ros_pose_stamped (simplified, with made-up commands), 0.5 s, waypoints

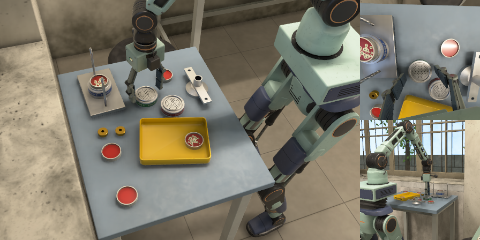R 521 -110 43, 0 -1 -100, -95 -32 0, 89. Base. Camera 733 699 929, -24 -58 -78, -95 32 5
pose: {position: {x: 0.5205, y: -0.1101, z: 0.0428}, orientation: {x: 0.811, y: -0.585, z: 0.003, w: 0.001}}
gripper: {position: 0.0886}
base: {forward: 0.0000, left: 0.0000, turn_left: 0.000}

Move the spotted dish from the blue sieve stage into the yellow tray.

pose: {position: {x: 0.5366, y: -0.1180, z: 0.1454}, orientation: {x: 0.809, y: -0.588, z: 0.005, w: 0.000}}
gripper: {position: 0.0705}
base: {forward: -0.0001, left: 0.0001, turn_left: 0.000}
